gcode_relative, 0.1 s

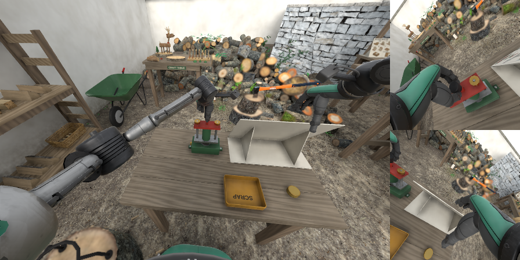R 487 -324 346, 0 0 -100, 100 0 0, 96, tips 15 -12 123, 21 106 124, 4 106 125, -13 107 122, -28 104 102. L 613 -6 231, 0 1 -100, -100 2 0, 17, tips 15 -31 124, 24 -63 126, 6 -62 125, -10 -40 62, -21 -39 56. Base. Head 5 40. Camera 102 8 610, 74 7 -67, 9 -100 0

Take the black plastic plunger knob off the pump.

T2 G91 G1 X0.0 Y0.3 Z6.9 A0.0 B0.0 C0.0 S1.4
T2 M100 (ring) 0.0 0.0 -0.9
